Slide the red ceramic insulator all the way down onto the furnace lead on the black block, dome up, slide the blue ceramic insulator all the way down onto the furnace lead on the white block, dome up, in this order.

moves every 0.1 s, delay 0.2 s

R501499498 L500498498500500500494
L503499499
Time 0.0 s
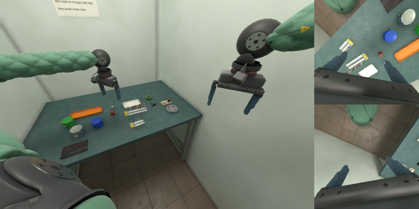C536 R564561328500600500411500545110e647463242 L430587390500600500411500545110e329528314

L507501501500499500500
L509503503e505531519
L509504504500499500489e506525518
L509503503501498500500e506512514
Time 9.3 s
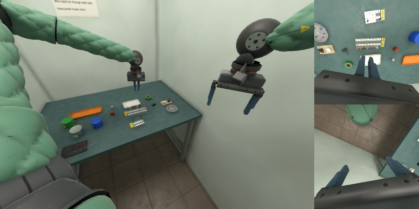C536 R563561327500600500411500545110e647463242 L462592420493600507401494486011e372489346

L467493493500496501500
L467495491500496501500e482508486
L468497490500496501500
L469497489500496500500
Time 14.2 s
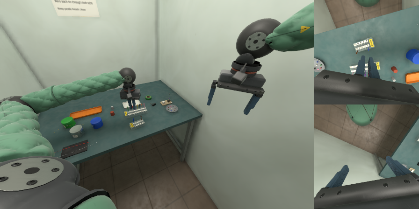C536 R563561328500600500411500545110e647463242 L460608387500600500400500503011e345573341

L501499498
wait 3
L508501504
L516504510
L525509517500499500500
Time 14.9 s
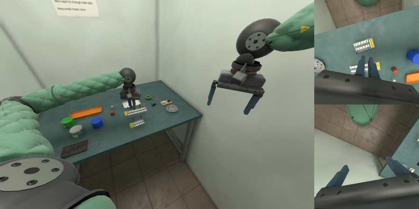C536 R563561328500600500411500545110e647463242 L460609387500600500400500503011e345573341

L532512522e535527528
L538514526501499500500e541528531
L540514528501498501500
L540514527
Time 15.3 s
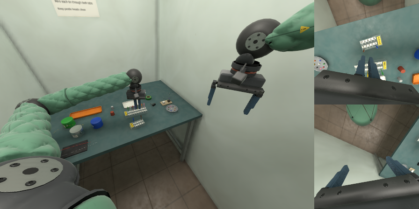C536 R563561328500600500411500545110e647463242 L470613394500600499400500502011e355581349

L539513527501498500500
L540514527
L539514527501499500500
L539515527501498500500
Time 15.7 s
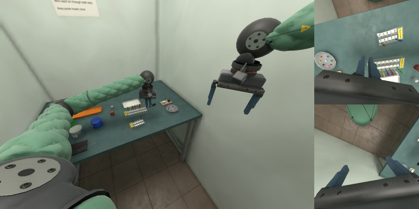C536 R563561327500600500411500545110e647463242 L486619406500600499400500499011e372592360

L539514528
L540514528
L539514528501499499500e546509516
L539515528501498499500e547507515
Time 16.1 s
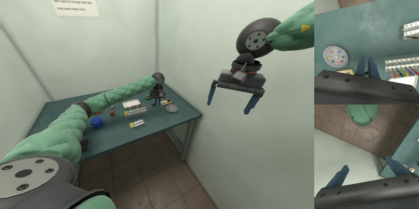C536 R563561327500600500411500545110e646463241 L503626418500600499400500497011e391599369

L538514527501498500500
L532516521
L522517515501499500500
L511516509
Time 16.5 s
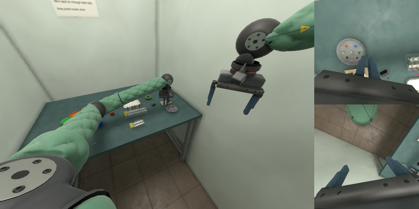C536 R563561327500600500411500545110e646463242 L519633430500600499400500495011e408602374

L505513503
L501507500
L500501499
hold
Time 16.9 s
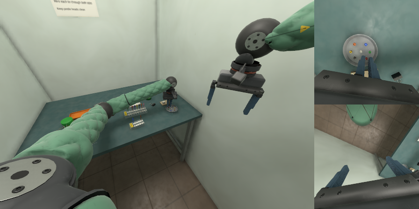C536 R563561327500600500411500545110e646463241 L525640435500600500400500494011e415605375

hold
hold
L500498499
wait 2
L499502499
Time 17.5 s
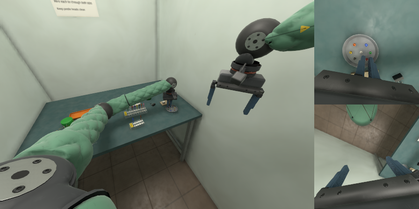C536 R563561327500600500411500545110e646463242 L525641435500600500400500494011e415605375

L498505499
L498507499
L500506498
hold
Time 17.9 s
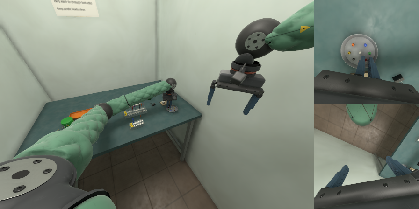C536 R563561327500600500411500545110e646463242 L524643435500600500400500494011e415606375

hold
L500499499
L500499499500500500496
hold
L500498499500500500496
L500498499500500500497
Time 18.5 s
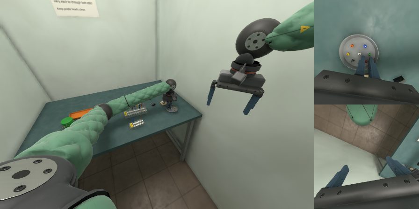C536 R563561327500600500411500545110e646463242 L524644435500600500400500494011e415607374

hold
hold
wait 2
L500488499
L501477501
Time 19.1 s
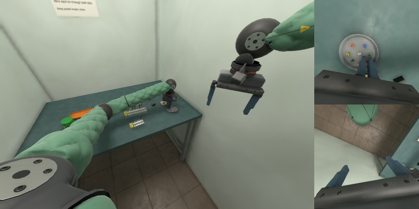C536 R563561327500600500411500545110e646463242 L524644435500600500400500494007e415607374

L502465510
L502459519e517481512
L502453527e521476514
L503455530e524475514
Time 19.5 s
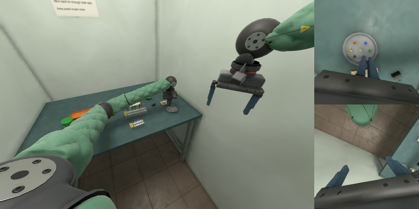C536 R563561327500600500411500545110e646463242 L524637436500600500400500494008e416604376

L504458532
L503464530e524471513
L502476526e518471511
L501488519e515481507
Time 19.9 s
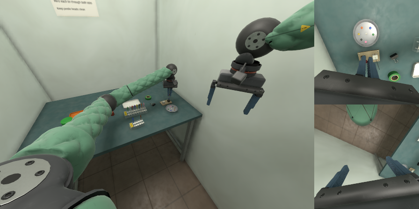C536 R563561327500600500411500545110e646463241 L525619449500600499400500494007e423593381

L501496510e512494503
hold
hold
hold
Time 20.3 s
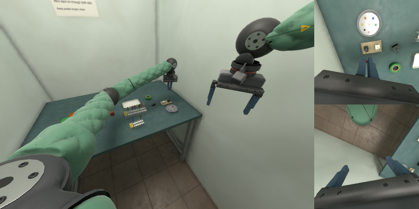C536 R563561327500600500411500545110e646463241 L526613458500600499400500494007e427584384

hold
L501505495
L502511492
L502513493
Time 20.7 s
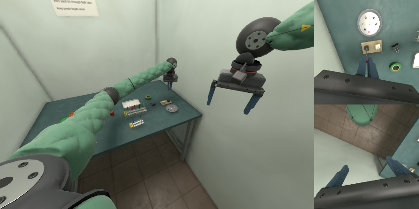C536 R563561327500600500411500545110e646463241 L526613458500600500400500494007e426584384

L501509496
L500507498
L500505498
L500504499
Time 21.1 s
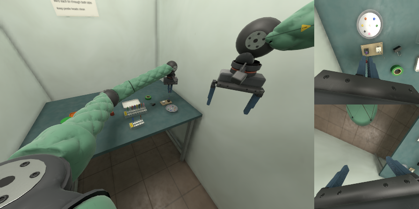C536 R563561327500600500411500545110e646463241 L526618456500600500400500494007e426587383

L500503499
L501501499
hold
hold
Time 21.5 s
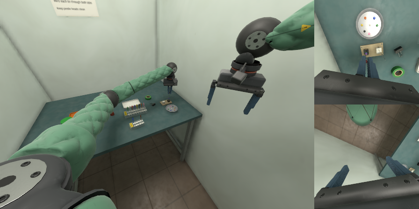C536 R563561327500600500411500545110e646463241 L526621456500600500400500494007e425588383

hold
L500507498
L500516498
L500523499
L500524499
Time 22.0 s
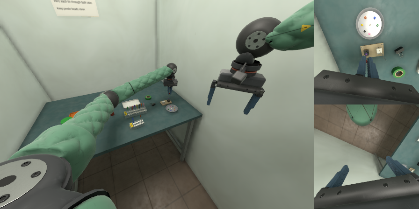C536 R563561327500600500411500545110e646463241 L526623456500600500400500494007e425589383

L501520498
L501512498
hold
L500500498500500500505
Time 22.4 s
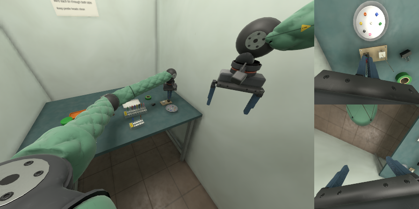C536 R563561327500600500411500545110e646463241 L526632456500600500400500494007e425593381

hold
hold
hold
hold
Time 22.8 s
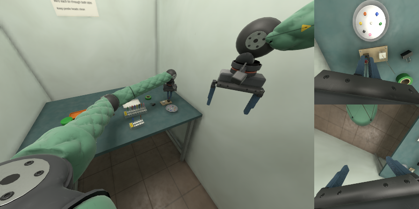C536 R563561327500600500411500545110e646463241 L526633456500600500400500494012e425594381

L500498499
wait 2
L501491491e503497501
L501484483501499500500e499494502
L502481477504496502500e496497500
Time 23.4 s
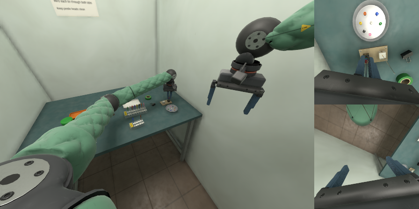C536 R563561327500600500411500545110e646463241 L526633456500600500400500494012e425594381

L502484474507491505500
L502493475513484508500
L501502479518479511500
L501507479520476513500
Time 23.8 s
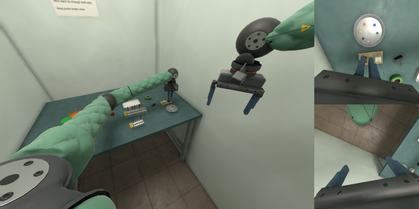C536 R563561327500600500411500545110e646463241 L527628448496600505401497488012e421592381

L501505479520475513500e518497504
L501505479521475513500e520480509
L500503479521475513500e524469512
L499503480518478512500e528473511
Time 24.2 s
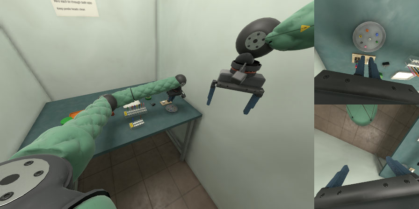C536 R563561327500600500411500545110e646463242 L527630439474593527412489454012e423593381

L500502482515481510500e529472510
L501503483514482509500e532458511
L500505484514483508500e536452510
L500509486511486507500e538457507
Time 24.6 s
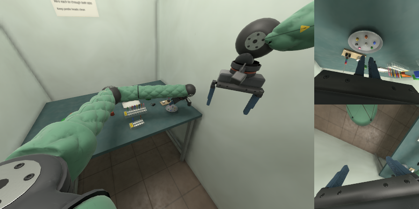C536 R562561327500600500411500545110e645463242 L527632432449577538433492426012e431580386

L500512490507491504500e532472504
L500511496503496502500e520488501
L499507498e511498500
Le508501500
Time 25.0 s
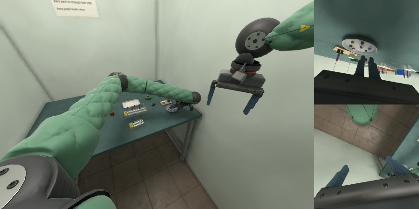C536 R562561327500600500411500545110e645463242 L527636427434565538449500414012e443562389

hold
hold
hold
hold
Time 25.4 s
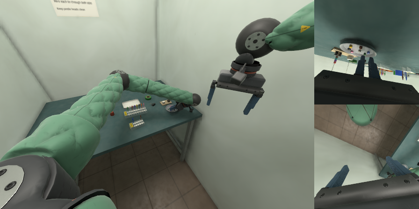C536 R563561327500600500411500545110e645463241 L527639426433564538450500413012e445560389

L500499499
hold
L499499499
L499499499
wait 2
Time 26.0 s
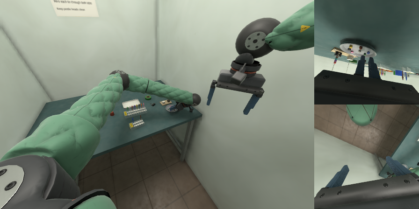C536 R562561327500600500411500545110e645463242 L527639426433564538450500413012e445560389

L500502499e508502500
L500506499e510498500
L500507499e511496500
L500505499e511497500
Le509500500
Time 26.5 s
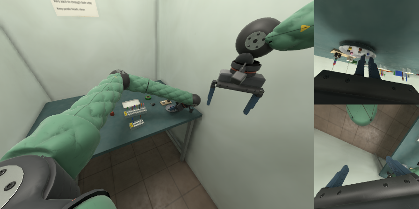C536 R562561327500600500411500545110e645463242 L527640426433564538450500413012e446559389

hold
L499498498
L499499498500500500495
L499499499
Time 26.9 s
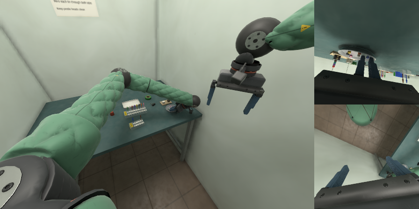C536 R562561327500600500411500545110e645463241 L527642426433564538450500413012e447557389

L500499499500500500495
L500498499500500500497
hold
hold
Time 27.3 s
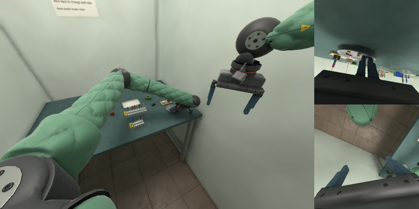C536 R562561327500600500411500545110e645463241 L526642426433564538450500413007e447558389

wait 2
Re501504507 L499489499e507489500
Re501504507 L499480501499500498500e506477500
L498475505494502493500e493478500
L495479509488505488500e475488499
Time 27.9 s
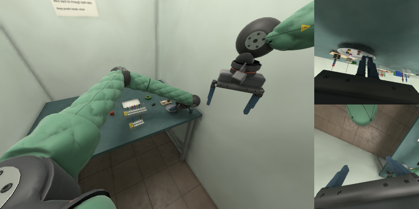C536 R562561327500600500411500545110e645463241 L526640426433564538450500413007e447556389

Re500503506 L492481515482507483500
L491484517478509480500
L491482520477510478500
L491485518477510478500
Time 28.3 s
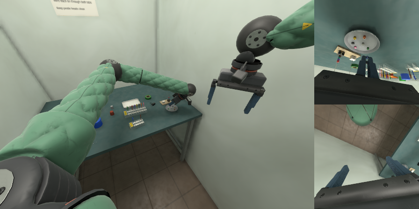C536 R562560327500600500411500545110e645463241 L524631431450582528443493418007e437547389

L491481518476509478500
L492481517476509478500
L492480517476510478500
L492480516477510478500
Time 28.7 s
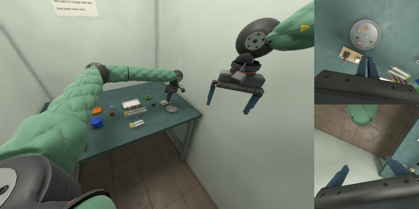C536 R563561327500600500411500545110e645462241 L521625439480598502429487431007e419550386

L491480516477509478500e502517501
L491481516477509478500e509517502
L491484517478509479500
L491490516480508481500
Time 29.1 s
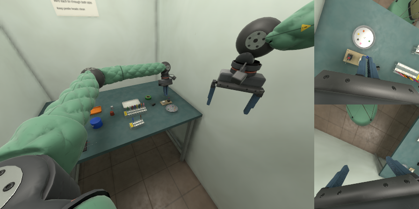C536 R563560327500600500411500545110e646462241 L517617446509595469417490445007e413555385

L492496511485506486500
L494498507490504491500
L498498502495503496500
hold
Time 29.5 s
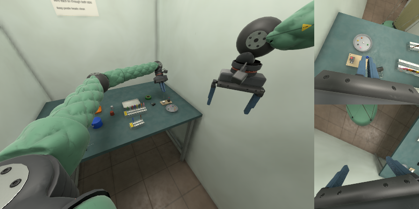C536 R563560327500600500411500545110e646462241 L514614453527579445410499456007e417563385

L500497498500500500500
hold
hold
hold
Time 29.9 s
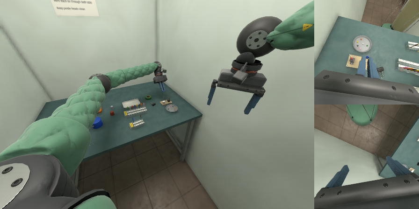C536 R563560327500600500411500545110e646462241 L513614453528576442410500457007e419564386

hold
hold
L501497498
hold
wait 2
